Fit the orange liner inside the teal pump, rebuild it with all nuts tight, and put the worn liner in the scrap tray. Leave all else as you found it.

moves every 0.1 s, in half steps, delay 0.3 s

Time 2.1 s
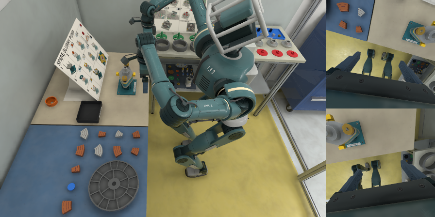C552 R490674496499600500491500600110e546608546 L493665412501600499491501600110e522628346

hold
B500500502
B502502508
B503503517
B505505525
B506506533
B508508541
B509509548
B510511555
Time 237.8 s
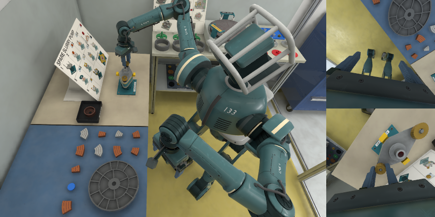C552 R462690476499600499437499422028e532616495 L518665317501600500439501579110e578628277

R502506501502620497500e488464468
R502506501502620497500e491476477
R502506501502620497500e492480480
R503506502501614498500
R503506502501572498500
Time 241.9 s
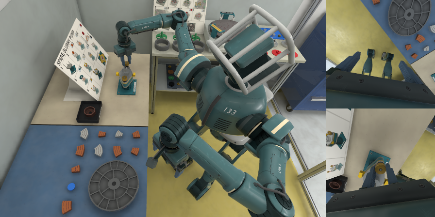C552 R462690476500600500580500560028e531634503 L518665317501600500439501579110e578628277

R495500497502622501500
R495500497502622501500e499484494
R495500497501622503500
R495500497501624503500
R495500497501624503500
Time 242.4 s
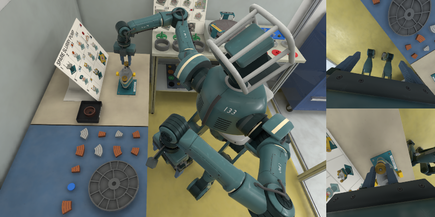C552 R462690476501600501597499474028e531630502 L518665317501600500439501579110e578628277

R497502498501622503500
R497502498501624503500
R497502498502622501500e499474487
R497502498502622501500
R497502498502622501500
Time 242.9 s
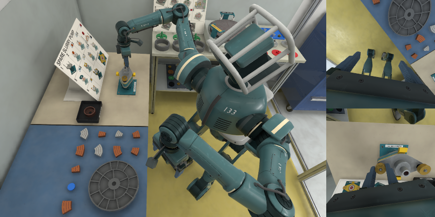C552 R462690476501600500518500402028e531624500 L518665317501600500439501579110e578628277

R497502498503624499500
R498502496503622499500e494468479
R498502496503622499500
R498502496500624500500
R498502496500622500500
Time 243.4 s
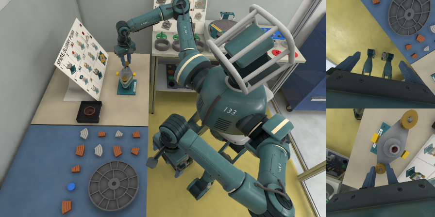C552 R462690476500600500419500441028e531616495 L518665317501600500439501579110e578628277

R497502498500624500500
R497502498501624498500
R498502499501624498500e485462461
R498502499500614500500
R498502499500572500500
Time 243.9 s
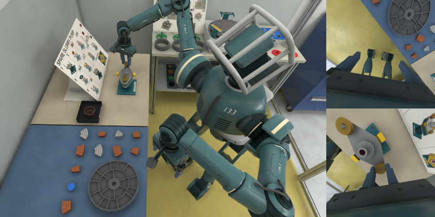C552 R462690476500600500412500548028e530606488 L518665317501600500439501579110e578628277

R498502499500526500500
hold
hold
R498502499500500500510
hold
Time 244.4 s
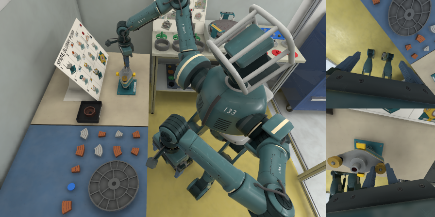C552 R462690475500600500460500592028e527599480 L518665317501600500439501579110e578628277

hold
hold
R500500500500474500500
R498500499500426500500
R498500499499392502500e514538543
R500500500499382502500
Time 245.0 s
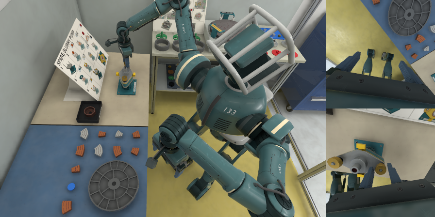C552 R462690475500600500460500592038e527599480 L518665317501600500439501579110e578628277

R500500500500380500500
R498500499500380500500
R498500499500380500500e508542532
R500500500500382500500
R500500500500382500500
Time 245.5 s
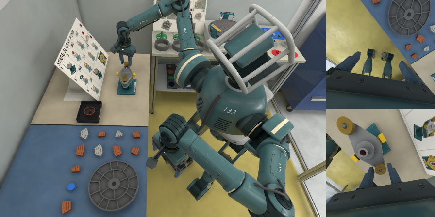C552 R462690475500600500403500523038e530608489 L518665317501600500439501579110e578628277

R500500500498380499500
R500500500498378499500
R499500502499380502500
R500500500499382502500e503532517
R500500500500380500500
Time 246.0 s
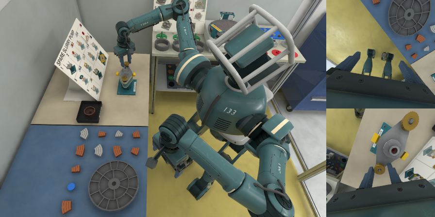C552 R462690475500600500437500422038e531618496 L518665317501600500439501579110e578628277

R498500499500380500500
R498500499498380499500
R500500500498380499500e498528511
R500500500500380500500
R500500500500380500500
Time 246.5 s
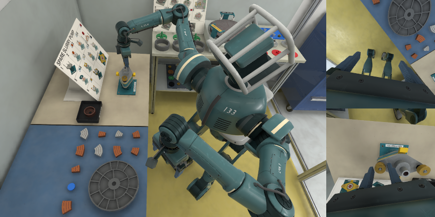C552 R461690475500600500542500409038e531626500 L518665317501600500439501579110e578628277

R500500500500380500500
R500500500500380500500e498522506
R500500500500382500500
R500498500498406499462
R500498500500454500500
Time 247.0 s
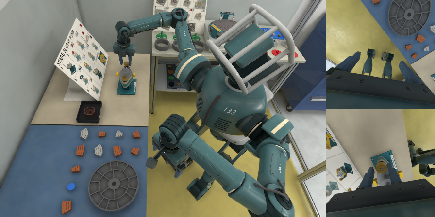C552 R461690475500600500600500500038e531632502 L518665317501600500439501579110e578628277

hold
R495500497500500500500
R495500497500528500500
R495500497500576500500e497494498
R495500497502610501500
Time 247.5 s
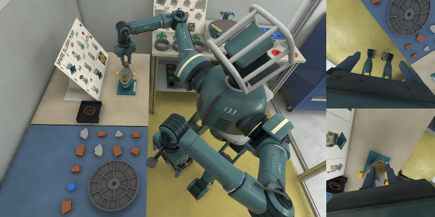C552 R462690476500600500580500561028e531635503 L518665318501600500439501579110e578628277

R495500497502620501500
R495500497502622501500
R495500497499624502500e499484494
R495500497501622503500
R495500497501622503500
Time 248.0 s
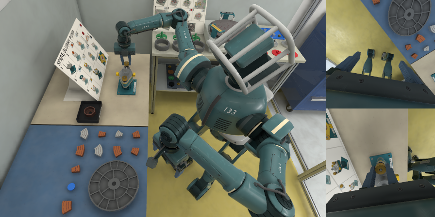C552 R462690476501600501600499496028e531632502 L518665317501600500439501579110e578628277

R495500497501622503500
R495500497501622503500
R495502497502622501500e498476489
R495502497502624501500
R495502497502624501500
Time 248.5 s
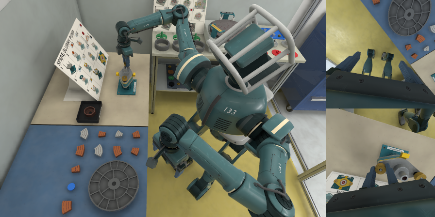C552 R462690476501600500539500408028e531626500 L518665317501600500439501579110e578628277

R495502497502624501500
R497502498502622501500
R497502498502622501500e496468481
R497502498503622499500
R497502498503624499500
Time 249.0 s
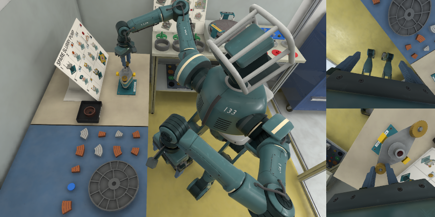C552 R462690476501600499434500425028e531618496 L518665317501600500439501579110e578628277

R497502498503624499500
R497502498501622498500e489462466
R498502499501622498500
R498502499501622498500
R498502499501596498500
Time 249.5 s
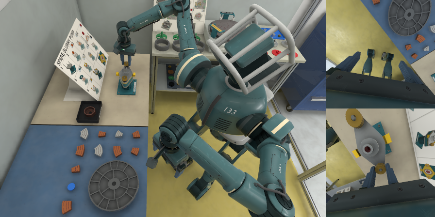C552 R462690476500600500404500527028e530608490 L518665317501600500439501579110e578628277

R498502499500546500500e493488486
R498502499500512500500
hold
hold
R498502499500500500510
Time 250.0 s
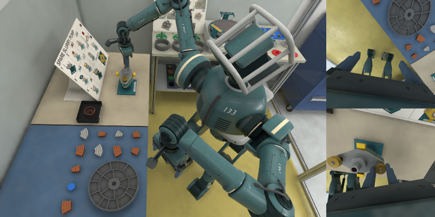C552 R462690475500600500460500591028e527600481 L518665317501600500439501579110e578628277

hold
hold
hold
R500500500500474500500
R500500500500428500500
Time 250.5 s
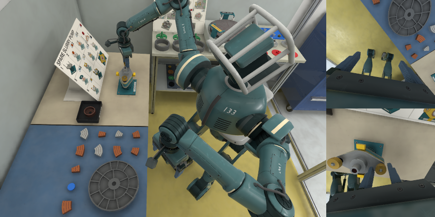C552 R461690475500600500460500592038e527600481 L518665317501600500439501579110e578628277

R500500500500396500500e514538541
R500500500497386501500
R498500499497386501500
R498500499500384500500
R500500500500386500500
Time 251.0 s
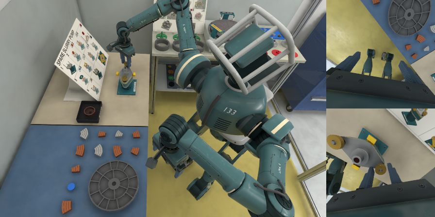C552 R462690475500600500417500556038e529604486 L518665317501600500439501579110e578628277

R500500500500386500500
R499500502500384500500e505538525
R500500500500384500500
R500500500499384502500
R500500500500384500500
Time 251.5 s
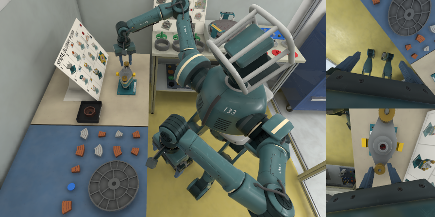C552 R462690475500600500411500454038e531614494 L518665317501600500439501579110e578628277

R500500500498384499500
R498500499498386499500
R498500499500386500500e500530514
R500500500500384500500
R500500500498384499500
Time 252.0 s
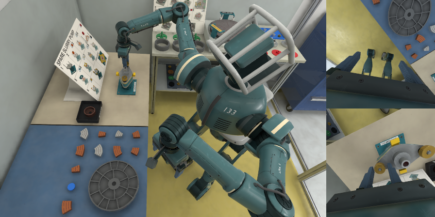C552 R462690475500600500499500400038e531622499 L518665317501600500439501579110e578628277

R500500500498386499500
R500500500499386502500e500524507
R500500500500386500500
R500500500500386500500
R500500500500384500500
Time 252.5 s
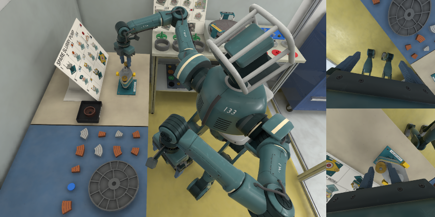C552 R461690475500600500587500451038e531629501 L518665317501600500439501579110e578628277

R500500500498384499500e498520506
R500500500498384499500
R500500500500412500462
R500500500500456500500
hold
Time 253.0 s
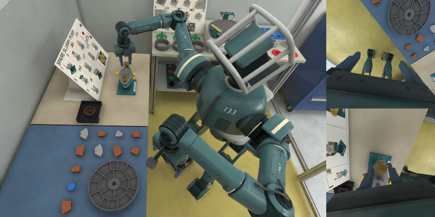C552 R462690475500600500584500554038e531634503 L518665317501600500439501579110e578628277

hold
hold
hold
R495500497500528500500
R495500497502576501500e497494498
R495500497502610501500
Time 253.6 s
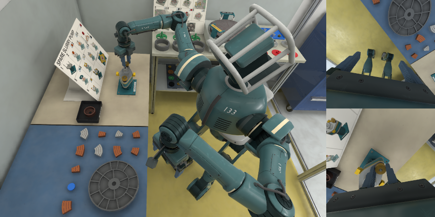C552 R462691476500600500564500577028e531636504 L518665317501600500439501579110e578628277

R495500497502620501500
R495500497500622500500
R495500497499622502500e499484494
R495500497501622503500
R495500497502624501500
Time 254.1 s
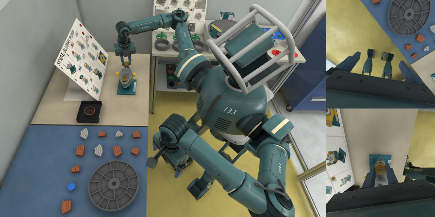C552 R462691476500600500598499518028e531633503 L518665317501600500439501579110e578628277

R495500497502624501500
R495500497501624503500e498480492
R495500497501624503500
R495502497501622503500
R495502497503622502500
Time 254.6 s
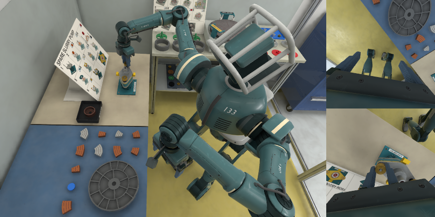C552 R462690476501600500559499419028e531627501 L518665317501600500439501579110e578628277

R495502497503622502500
R495502497502622501500e496474485
R497502498502622501500
R497502498502624501500
R497502498503624499500
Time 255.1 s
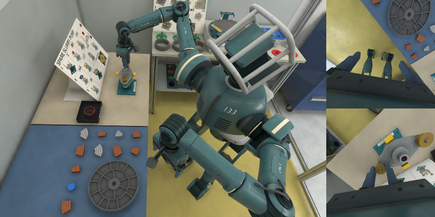C552 R462690476500600500452500412028e532620498 L518665317501600500439501579110e578628277

R497502498501624498500
R497502498500626500500e490466472
R498502499500598500500
R497502501500552500500
hold
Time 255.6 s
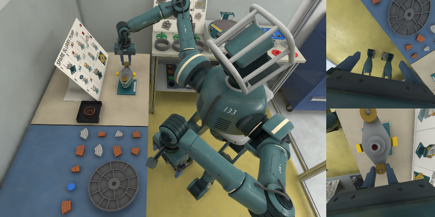C552 R462690475500600500400500504028e530611492 L518665317501600500439501579110e578628277

hold
R499502502501552498500
R499502502501594498500
R500502500500570500500
R500502500500530500500
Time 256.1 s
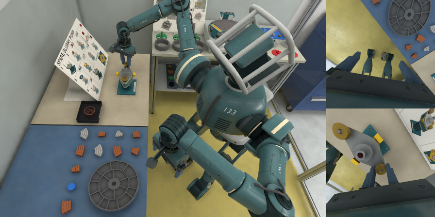C552 R462691475500600500411500546029e530607489 L518665317501600500439501579110e578628277

hold
hold
R500500500500502500512
hold
hold
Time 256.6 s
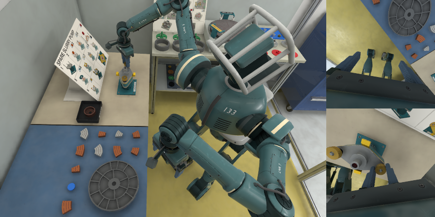C552 R461691475500600500440500580029e528603484 L518665317501600500439501579110e578628277

hold
R500498500
R500482500
R501462503500498500539e516496501
R504430508500488500500e530496506
R511408517500472500500e543510522
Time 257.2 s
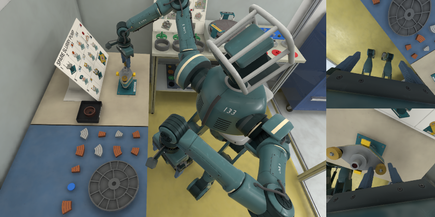C552 R461691475500600500440500580041e528603484 L518665317501600500439501579110e578628277

R525418538500446500500e554532538
R538444559498422499500e557568559
R534474557498422499500e542590567
R526492544500434500500e525582553
R513500523503460499500e509544526
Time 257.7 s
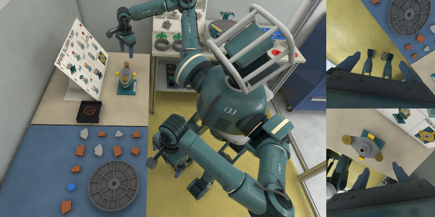C552 R465672480499600500424499565069e538605488 L518665317501600500439501579110e578628277

hold
hold
hold
R500502500500500500500
hold
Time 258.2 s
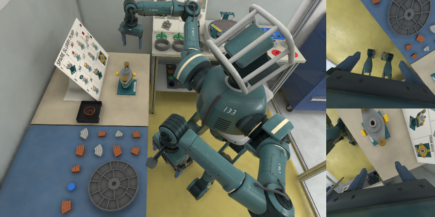C552 R471669489500600500403500523080e545620499 L518665317501600500439501579110e578628277

hold
hold
hold
hold
hold
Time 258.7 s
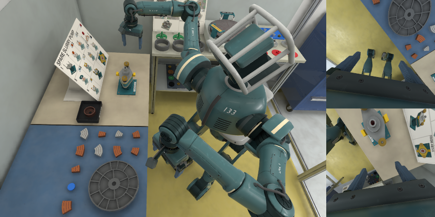C552 R471669489500600500403500523080e545620499 L518665317501600500439501579110e578628277

hold
hold
hold
hold
hold
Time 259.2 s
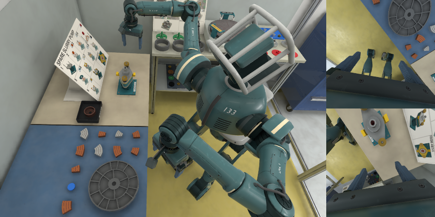C552 R471669489500600500403500523080e545620499 L518665317501600500439501579110e578628277

done
